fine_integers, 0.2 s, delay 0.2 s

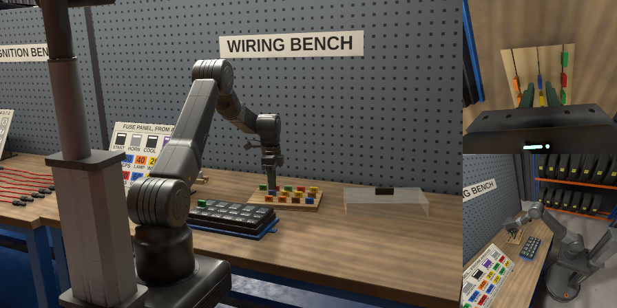R 716 -2 63, 1 0 -100, 98 19 1, 23. Base. Camera -799 -688 659, 84 47 -27, 47 -88 -6
71587,-210,6348,19886,24226,29,2287,0,0,0

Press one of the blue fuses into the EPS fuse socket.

71642,-199,3641,20010,24160,-16,2287,3,3,1
